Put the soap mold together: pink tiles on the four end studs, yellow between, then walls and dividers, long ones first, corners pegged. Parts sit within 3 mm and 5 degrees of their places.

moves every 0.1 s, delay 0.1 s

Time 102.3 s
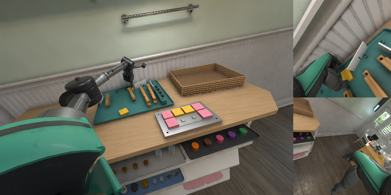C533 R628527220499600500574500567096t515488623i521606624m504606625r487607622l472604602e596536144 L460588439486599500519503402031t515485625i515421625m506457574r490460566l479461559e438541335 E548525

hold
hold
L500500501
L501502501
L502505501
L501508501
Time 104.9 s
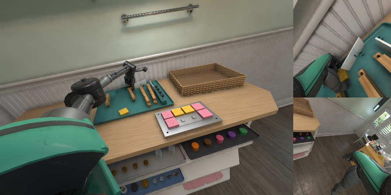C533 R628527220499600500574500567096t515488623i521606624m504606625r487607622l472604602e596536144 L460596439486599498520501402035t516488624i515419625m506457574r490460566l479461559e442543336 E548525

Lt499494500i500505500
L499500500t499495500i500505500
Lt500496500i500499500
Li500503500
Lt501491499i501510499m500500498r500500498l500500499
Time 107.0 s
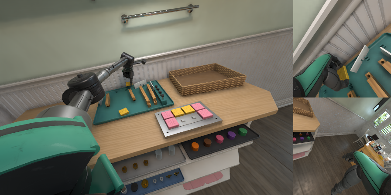C533 R628527220499600500574500567096t515488623i521606624m504606625r487607622l472604602e596537144 L460582440486599499520501402027t515482624i515424625m506455563r490459557l479459551e442539336 E548525

L500493500
L500497500
hold
hold
L502494496500502500500
L507488489499504500500
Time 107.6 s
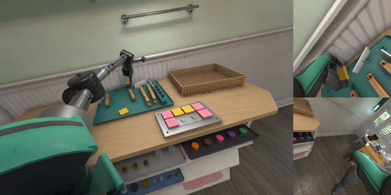C533 R628527220499600500574500567096t515488623i521606624m504606625r487607622l472604602e596536144 L460579439486599498520501402027t515482624i515424625m506455563r490458556l478458551e442538336 E548525

L516484476498509500500
L526485462498515500500
L532490452497520500500
L536497447496522501500
L538500445496522501500
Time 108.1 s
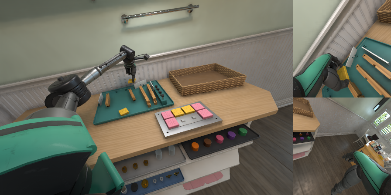C533 R628527220499600500574500567096t515488623i521606624m504606625r487607622l472604602e596537144 L471573424485599500498499400027t515482624i515424625m506455563r490458556l478458551e428538331 E548525

L538501445495522501500
L538500445495522502500
L538500445496523502500
L538500444496523502500
L538501444496522502500
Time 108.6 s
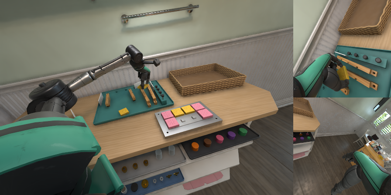C533 R628527220499600500574500567096t515488623i521606624m504606625r487607622l472604602e596536144 L491573394481598501458493410027t515482624i515424625m506455563r490458556l478458551e418538325 E548525

L538501445496522503500
L538500445497523503500
L538500444497523503500e511498508
L539501444497523503500e516496511
L539502444498522503500e520496512
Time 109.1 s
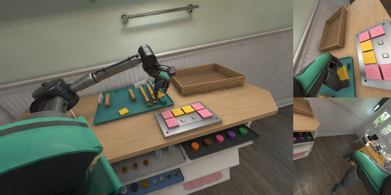C533 R628528220499600500574500567096t515488623i521606624m504606625r487607622l472604602e596537144 L510573364476597506425486435027t515482624i515424625m506455563r490458556l478458551e421538327 E548525

L537506446499522503500t502482496r500499500e526497513
L533517451499520503500
L528526460498516502500
L517524474499510501500
L507516488499505500500
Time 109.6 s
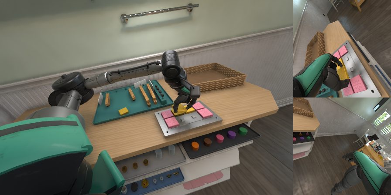C533 R627527220499600500574500567096t515488623i521606624m504606625r487607622l472604602e596536144 L528579337474596514408480468027t515482624i515424626m506455563r490457556l478458551e433537333 E548525

L502508496
hold
L500500500
hold
hold
L499502501501501500500
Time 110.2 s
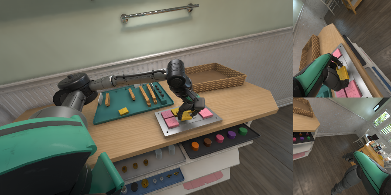C533 R627527220499600500574500567096t515488623i521606624m504606625r487607622l472604602e596536144 L530584334475596514406479472027t516482624i515424626m506455563r490457556l478458551e435538334 E548525

L499504501502502499500
L499509501
L499512500500500500500
L500510500
L500506500
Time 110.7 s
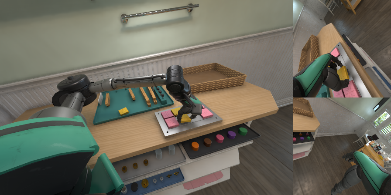C533 R627527220499600500574500567096t515488623i521606624m504606625r487607622l472604602e596536144 L530588334476596515406480473027t516482624i515424626m506455563r490457556l478458551e434539333 E548525

hold
hold
Lt501487498i501514497
Lt500496500i500505500
Lt500501500i500499500
Lt500501500
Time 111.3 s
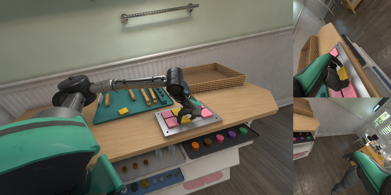C533 R627527220499600500574500567096t515488623i521606624m504606625r487607622l472604602e596536144 L530589334476596515406480473028t516482624i515424625m506455563r490457556l478458551e434539333 E548525

Lt500501500i500498500
Lt500502500i500497500
Lt500505500i500494500m500500502r500501501l500501501
Lt500505500i501493500m500501506r500502504l501503503
Li500494500r500501504l500501504
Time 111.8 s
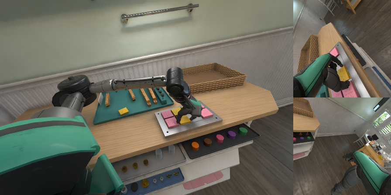C533 R627527220499600500574500567096t515488623i521606624m504606625r487607622l472604602e596536144 L530589334476596516406480473034t515487624i515420626m506455564r490458557l478459551e434539333 E548525

Li500495500m500500506r500501507l500501503
L500500500m500500506l500500505
L500495500t499500500m500500505r500501505
L499489501l501500504
L493484503500499499500t500499500i500502500
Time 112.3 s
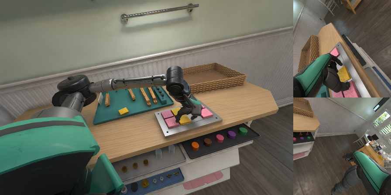C533 R627527220499600500574500567096t515488623i521606624m504606625r487607622l472604602e596536144 L530587334476596516406481473039t515490625i515414626m506456573r490460565l478461558e434539333 E548525

L484482507499498499500i500503500m500500501
L469488514498497497500
L454495521498496495500
L444499525497495495500
L441500527497495494500
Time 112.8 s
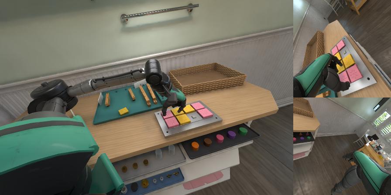C533 R627527220499600500574500567096t515488623i521606624m504606625r487607622l472604602e596536144 L514582341481597512406485469037t515489624i515417626m506456574r490460566l479461559e419538326 E548525

L441500527497495494500
L441499527497495494500e463505454
L441500528497495494500e471508457
L441501527498494494500e478507461
L440501527498494495500e484507467
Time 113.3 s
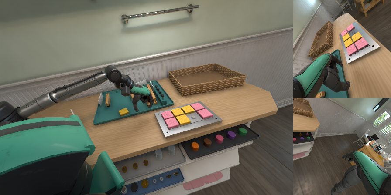C533 R628527220499600500574500567096t515488623i521606624m504606625r487607622l472604602e596536144 L483582357492600505408494460037t515489624i515417626m506456574r490460566l479461559e396540301 E548525

L442500527498495494500e490507475
L449508523498496495500e493507481
L459514519498496496500e496506488
L474515512
L488513505500499499500
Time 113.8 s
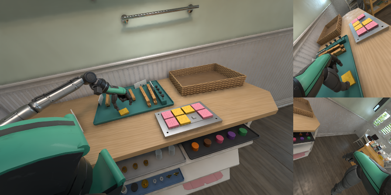C533 R628527220499600500574500567096t515488623i521606624m504606625r487607622l472604602e596537144 L456586369502600501412502452037t515489624i515417626m506456574r490460566l479461559e390545288 E548525

L496507502
hold
hold
hold
L499502500500500501500
L498505499499500501500
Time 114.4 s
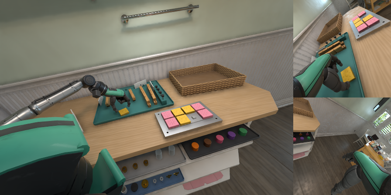C533 R628527220499600500574500567096t515488623i521606624m504606625r487607622l472604602e596537144 L454589370502600501412502452037t515489624i515417626m506456574r490460566l479461559e390545287 E548525

L499510499
L499514500
L499512500
L500507500
hold
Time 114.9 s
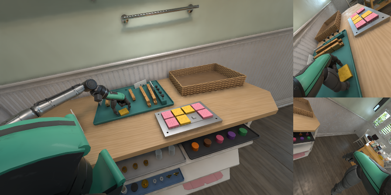C533 R628527220499600500574500567096t515488623i521606624m504606625r487607622l472604602e596537144 L454595370501600500412501452037t515489624i515417626m506456574r490460566l479461559e390545287 E548525

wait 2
Lt500496500i500505500
hold
Li500505500
Lt500496500i500505500
Li500505500
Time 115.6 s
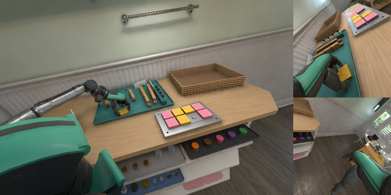C533 R628527220499600500574500567096t515488623i521606624m504606625r487607622l472604602e596537144 L454595370501600501412501452031t515485624i515422626m506456574r490460566l479461559e390545287 E548525

Lt500496500i500502500
Lt500495499i500506499m500500499
Lt500488498i501512498m500500497r500500497l500500498
Lt501483497i502518496
Lm500500497l501500497
L500497500t501482497i502519496m500500497r500500497
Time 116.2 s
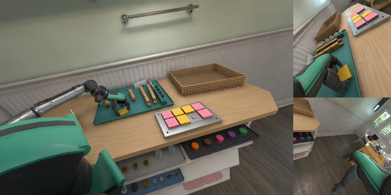C533 R628527220499600500574500567096t515488623i521606624m504606625r487607622l472604602e596537144 L454595370501600501412501452027t515483624i515425625m506456572r490460564l479460558e390545287 E548525

L500492500i502518497m500500497l501500498
L502483499500501500500m500500497r500500497l500500498
L505472498500502500500
L515470496500508501500m500500497r500500497l500500498e504500511
L528477491499517502500
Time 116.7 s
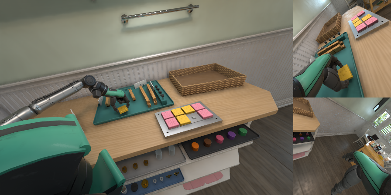C533 R628527220499600500574500567096t515488623i521606624m504606625r487607622l472604602e596537144 L456586369501600501411501455027t515483624i515426626m506456568r491460560l479460554e390544289 E548525

L540487488498524503500m500500497l500499498
L548495486498528504500m500500497r499499498
L552499484499531504500
L553500483500532503500
L553500482500532503500t502481497m500499499r500498499l500499499
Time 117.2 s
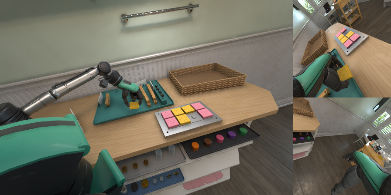C533 R628527220499600500574500567096t515488623i521606624m504606625r487607622l472604602e596536144 L476581362495600500400495497027t515483624i515426626m506456563r490459557l479459552e398542304 E548525

L553500482500531504500
L553499483501531503500
L553500483501531503500
L552500482502531503500e551492533
L552500482503531502500e555490528
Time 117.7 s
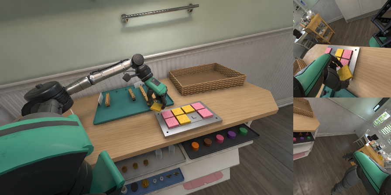C533 R628527220499600500574500567096t515488623i521606624m504606625r487607622l472604602e596536144 L508581352489599506420488559028t515483624i515425626m506455563r490458556l478458551e425537329 E548525

L552499482503531502500
L552500481503531502500
L548501483503529501500
L542503485503525501500
L530505489502519501500e540497502
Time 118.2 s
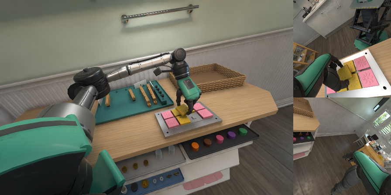C533 R628528220499600500574500567096t515488623i521606624m504606625r487607622l472604602e596537144 L533582343492598516461482590027t515483624i515425626m506455563r490458556l478458551e451535337 E548525

L516509494501511500500e521498500
L506508498501504499500
L501504499
hold
hold
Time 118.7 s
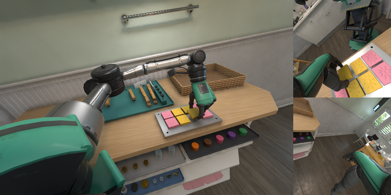C533 R628527220499600500574500567096t515488623i521606624m504606625r487607622l472604602e596537144 L542585340495598520479480596027t515483624i515425626m506455563r490458556l478458551e462535338 E548525

hold
L499501499501501500500
L499503499502502500500
L499507499502501500500
L499509499
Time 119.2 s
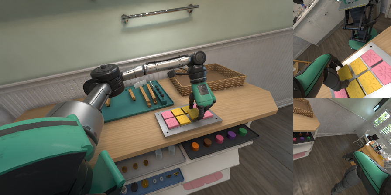C533 R628527220499600500574500567096t515488623i521606624m504606625r487607622l472604602e596537144 L542586340496597522481478596027t515483624i515425626m506455563r490458556l478458551e462535338 E548525

L500508500
L500505500
hold
hold
L500499500
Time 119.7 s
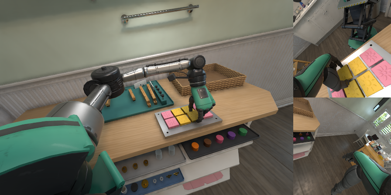C533 R628527220499600500574500567096t515488623i521606624m504606625r487607622l472604602e596537144 L542590340495597522480477595027t515483624i515425626m506455563r490458556l478458551e461536338 E548525

hold
Lt500486498i502514498
Lt500495499i501505499
Lt500501500i500499500
Lt500501500
Lt500502500i499498500
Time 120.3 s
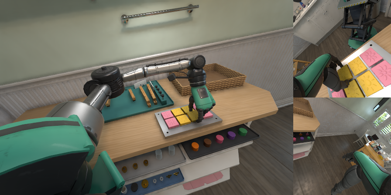C533 R628527220499600500574500567096t515488623i521606624m504606625r487607622l472604602e596537144 L542590340495597522480477595029t515484624i515424626m506455563r490458556l478458551e462536338 E548525

Lt500502500i500498500
Lt500505500i500494500m500500502r500501501l500501501
Lm500501506r500503503l500501504
Lt500503500m500502507r500502506l500501503
Lm500501507l501501506
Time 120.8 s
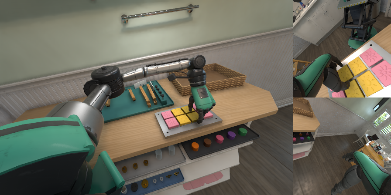C533 R628527220499600500574500567096t515488623i521606624m504606625r487607622l472604602e596537144 L542589340495597522480477595036t515489624i515418626m506456565r490459557l478459552e462536338 E548525

L500499500m500500506
L500493500t500499500r500500502
L499487501500499500500r500500502l500500502
L494485506499495499500m500500501r500500502
L487486514498490499500r500500502
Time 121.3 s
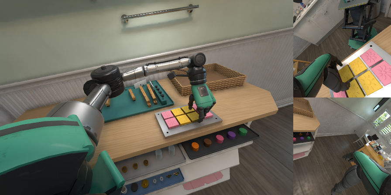C533 R628527220499600500574500567096t515488623i521606624m504606625r487607622l472604602e596537144 L542587340495597522480477595037t515489624i515417626m506457573r490460563l479460558e461535338 E548525

L480491522496485499500r500500502l500501501
L477498526496482499500
L482505520497486499500
L491507510499493499500
L497505503500497500500
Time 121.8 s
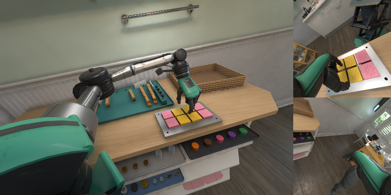C533 R628527220499600500574500567096t515488623i521606624m504606625r487607622l472604602e596537144 L533584350493599515456483588037t515489624i515417626m506457574r490460566l478461560e451536337 E548525

hold
hold
hold
hold
Lt500503500i501497500m500500504
Lt500510501i503489501m499498521
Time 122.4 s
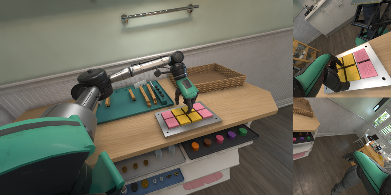C533 R628527220499600500574500567096t515488623i521606624m504606625r487607622l472604602e596537144 L532585351492599515454483587037t515489624i515417626m506457574r490460566l478461560e450537337 E548525

Lt500518500i505482500m498477542
Lt500520498i506482498m500445545
Li506488498m501446530
Lm502461510
Lm501481501
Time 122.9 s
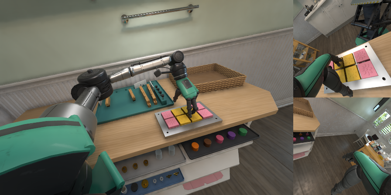C533 R628527220499600500574500567096t515488623i521606624m504606625r487607622l472604602e596537144 L532585351492599515454483587094t515511623i522397625m506406626r490460566l478461560e450537337 E548525

hold
Lt500496501i500503501m500500499
L498496502500499500500t500488501i500510501m500509499
L496491505499497499500t500483501i500515501m500511499
L488482514498490498500t500486501i500512500m500512500e488493498
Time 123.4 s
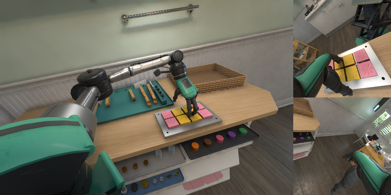C533 R628527220499600500574500567096t515488623i521606624m504606625r487607622l472604602e596537144 L531584352492599514453484587088t515504624i523402626m506400625r490460566l478461560e450537337 E548525

L477474525497482498500t500487500i500511499m500513500
L468476535496475497500t500487500i500511500m500512500
L463486540495471496500t500488500i501512500m500512500
L461494543496470495500t500489500i501513500m500512500
L461498543497470494500t500491500i500512500m500512500
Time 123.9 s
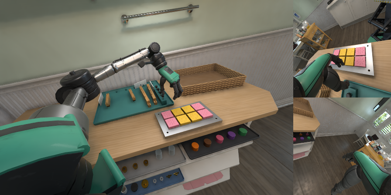C533 R628527220499600500574500567096t515488623i521606624m504606625r487607622l472604602e596537144 L517574368494600504421493561049t515484624i524420625m506419625r490460566l478461560e438535335 E548525

L461499542497470494500t500491500i500510500m500512500
L461500541498470494500t500498500i499501500m500501500l501500499
L461501541499470494500t500502500i500501500m500501500l501500500
L460501541500470493500t500498500i500502500m500502500
L463509538501472494500t501494499i500504500r500500499l500500499
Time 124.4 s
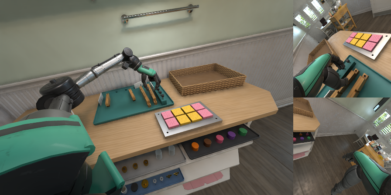C533 R628527220499600500574500567096t515488623i521606624m504606625r487607622l472604602e596537144 L496574391506600499400506508033t515478624i524430625m506428625r490460566l479461560e424538329 E548525

L468519534501475495500t500499500i500501500m500501500r500499500l500499500
L477521524501482496500t500498500i500501500m500501500
L487516513502490498500t500501500r500500501
L495509505
L500504501501499500500l500501500
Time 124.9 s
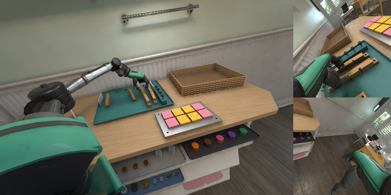C533 R628527220499600500574500567096t515488623i521606624m504606625r487607622l472604602e596537144 L483583405513599503404513474026t515474624i524433625m506432625r490460566l479460560e417539325 E548525

hold
L500500499500500500500
hold
L500500499
L500502499499501499500
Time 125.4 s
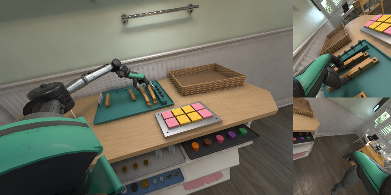C533 R628527220499600500574500567096t515488623i521606624m504606625r487607622l472604602e596537144 L484583405513599504404513474026t515474624i524433625m506432625r490460566l479461560e417539324 E548525

L500506499
L500510500
L500512500
L500513499
L500510499
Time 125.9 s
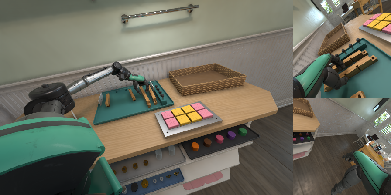C533 R628527220499600500574500567096t515488623i521606624m504606625r487607622l472604602e596537144 L484588405514599503404514474026t515474624i524433625m506432625r490460566l479461560e417540325 E548525

L500506500
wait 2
Li500501500m500501500
Lt500496500i500505500m500505500
hold
Li500505500m500505500
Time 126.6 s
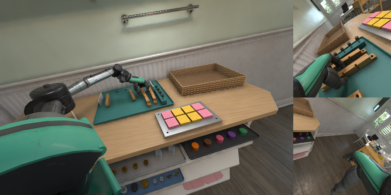C533 R628527220499600500574500567096t515488623i521606624m504606625r487607622l472604602e596537144 L484590405514599503404514474022t515473624i524435625m506435625r490460566l479461560e417540325 E548525

Lt500496500i500505500m500505500
Li500505500m500505500
Lt500499500i500501500m500505500
Lt500496499i499503499m500502499r500500499
Lt501489497i499505498m500504498r500500497l500499498
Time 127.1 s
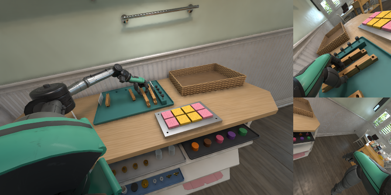C533 R628527220499600500574500567096t515488623i521606624m504606625r487607622l472604602e596537144 L484590405514599503404514474015t515470624i524440626m506440626r490460566l479461560e417540325 E548525

Lt501483494i499508497m500506496l501500497
Li499508497r500500497
Lt502483495i499509497m499508497r500500497l501499497
Li498509497m499508497r500500497l501500497
L500496499r500500497
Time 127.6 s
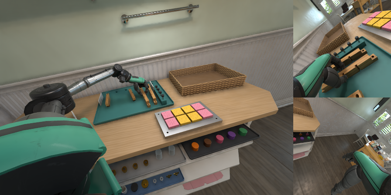C533 R628527220499600500574500567096t515488623i521606624m504606625r487607622l472604602e596537144 L484590405514599503404514474013t515468624i524441625m506440625r490460562l479461556e417540325 E548525

L500491499r500500497l500500498
L500479500
L500466500r500499497l500499498
L501461499
L502462497500502500500
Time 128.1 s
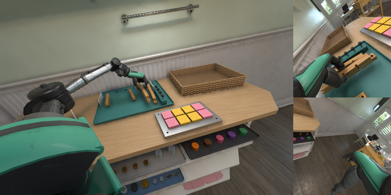C533 R628527220499600500574500567096t515488623i521606624m504606625r487607622l472604602e596537144 L484579405514599503404514474013t515468624i523440625m506441625r491460558l479460553e417539324 E548525

L509473488500508500500r499499499l500499499
L518486477500515500500
L527494465500523500500
L533497456500529500500r500498499l500499499
L537499451500531500500
